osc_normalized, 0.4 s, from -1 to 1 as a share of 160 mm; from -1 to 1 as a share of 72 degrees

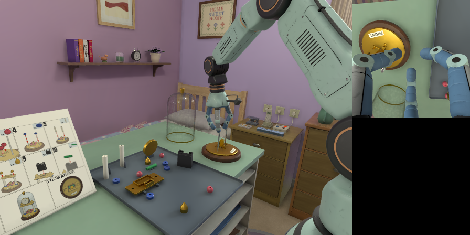R 469 -257 1020, -10 -8 -99, 49 86 -12, 35, tips 0 -25 146, 22 12 146, -22 13 146. Base. Camera 11 486 1298, 66 -70 -27, -72 -69 3

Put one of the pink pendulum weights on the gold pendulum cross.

[-0.233, 0.535, -0.138, -0.034, 0.013, -0.097, 0.51, 0.000, 0.000, 0.000, 0.000, 0.000, 0.000, 0.000, 0.000, 0.000, 0.000, 0.000, 0.000]
